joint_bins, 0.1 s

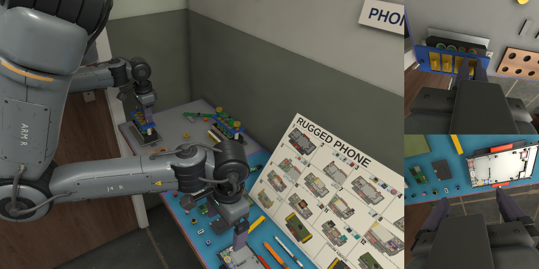R joints -29 -9 17 124 7 -94 -27, 240 -330 926, 0 0 -100, 0 -100 0, 94. L joints -27 -3 5 117 -13 -90 8, 273 251 895, 0 0 -100, 0 -100 0, 13. Torso joints 606. Base. Camera 0 -640 1497, 40 69 -60, 86 -51 -2

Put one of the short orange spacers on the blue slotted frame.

128 128 128 128 128 128 128 255 128 126 129 133 128 124 127 55 128 128 128 128
